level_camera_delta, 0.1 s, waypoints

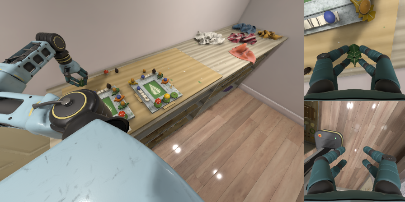R 461 373 -182, 0 100 0, 82 0 -58, 40, tips 18 -28 131, 19 28 131, -19 28 131, -19 -28 131. L -416 410 446, -1 100 0, -93 -1 -36, 21, tips 19 18 130, 19 -20 130, -19 -17 130, -19 18 131. Base. Head 46 53. Camera 1343, 0 80 60, 100 0 0

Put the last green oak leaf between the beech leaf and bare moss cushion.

R500500500500499500499t500500500i500500500m500500500r500500500 L591484501500527499486t500493498i500512496m500512497r500489496 B500500500 E495500
